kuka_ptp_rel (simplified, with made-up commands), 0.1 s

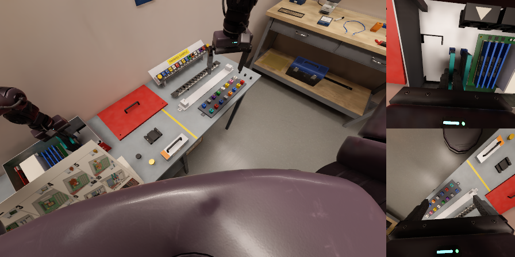R joints 135 27 -132 89 -74 39 142, 535 -201 340, 0 0 -100, 0 100 0, 110. L joints 92 61 -120 59 -65 15 132, 498 543 72, 0 0 -100, -65 76 0, 8. Torso joints 812. Base. Camera 122 -9 665, 48 -8 -87, -17 -99 0

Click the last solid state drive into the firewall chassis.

R: PTP_REL {A1 -0.03, A2 -0.10, A3 0.02, A4 -0.07, A5 -0.01, A6 0.03, A7 0.02}
L: PTP_REL {A1 -0.75, A2 0.12, A3 0.12, A4 0.17, A5 0.69, A6 -0.12, A7 0.20}
L: GRIP(0.1)
